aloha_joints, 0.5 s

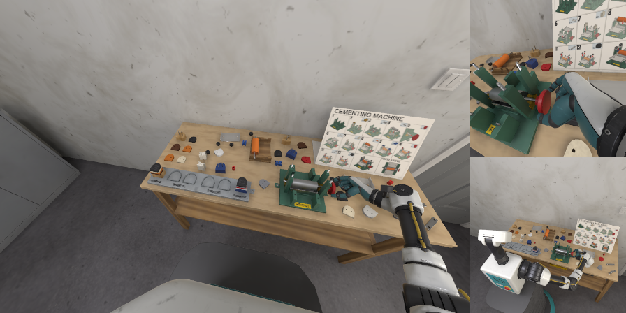R joints 16 40 72 91 -62 -7, 504 -353 55, 1 77 -64, 100 -1 0, 34, tips 14 13 124, 14 79 125, 6 45 63, -10 43 56, -22 42 51. Torso joints 388. Base. Camera 76 9 687, 64 13 -76, 19 -98 -1
[0.279, 0.691, 1.253, 1.597, -1.081, -0.121, 0.36, 0.014, 0.013, 0.124, 0.014, 0.079, 0.125, 0.006, 0.045, 0.063, -0.010, 0.043, 0.056, -0.022, 0.042, 0.051, 0.388, 0.000, 0.000, 0.000]

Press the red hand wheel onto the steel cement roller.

[0.284, 0.696, 1.242, 1.605, -1.084, -0.130, 0.20, 0.016, 0.034, 0.120, 0.017, 0.059, 0.122, 0.006, 0.045, 0.063, -0.010, 0.043, 0.056, -0.022, 0.042, 0.051, 0.388, 0.000, 0.000, 0.000]
